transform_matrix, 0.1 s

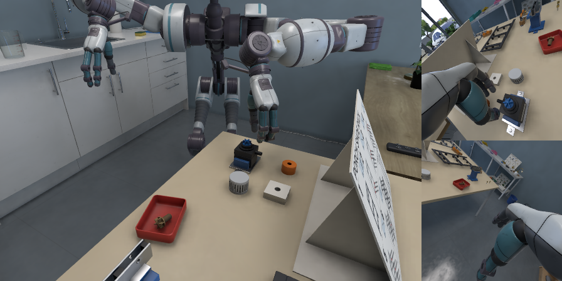R 593 -360 982, 0 0 -100, 100 0 0, 119, tips 21 -14 152, 30 130 154, 6 130 155. L 758 197 870, 0 0 -100, -92 -39 0, 42, tips 21 -27 153, 34 -90 155, 9 -90 154. Base. Camera 1468 124 1240, -86 -9 -50, -11 99 0
right matrix: 0.000 1.000 0.000 0.593 1.000 0.000 0.002 -0.360 0.002 0.000 -1.000 0.982; gripper: 0.119; thumb: 0.021 -0.014 0.152; index: 0.030 0.130 0.154; middle: 0.006 0.130 0.155
left matrix: 0.394 -0.919 0.001 0.758 -0.919 -0.394 0.005 0.197 -0.004 -0.003 -1.000 0.870; gripper: 0.042; thumb: 0.021 -0.027 0.153; index: 0.034 -0.090 0.155; middle: 0.009 -0.090 0.154
base: 0.000 0.000 0.000

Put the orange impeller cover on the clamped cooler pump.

right matrix: 0.000 1.000 0.000 0.593 1.000 0.000 0.000 -0.359 0.000 0.000 -1.000 0.982
left matrix: 0.518 -0.855 0.000 0.762 -0.855 -0.518 0.005 0.246 -0.004 -0.003 -1.000 0.858; gripper: 0.051; thumb: 0.021 -0.023 0.153; index: 0.034 -0.094 0.154; middle: 0.009 -0.094 0.154
